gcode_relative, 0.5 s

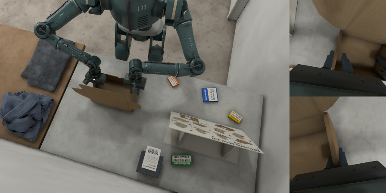R 438 -167 821, 40 -3 -92, -6 -100 1, 10. L 446 83 926, 25 -3 -97, -6 -100 1, 26. Base. Camera 807 235 1951, -32 -9 -94, -21 98 -2

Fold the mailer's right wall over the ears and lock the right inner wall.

T1 G91 G1 X-0.3 Y0.5 Z24.5 A0.0 B0.5 C0.0 S7.2
M100 (base) 0.4 0.2 0.1
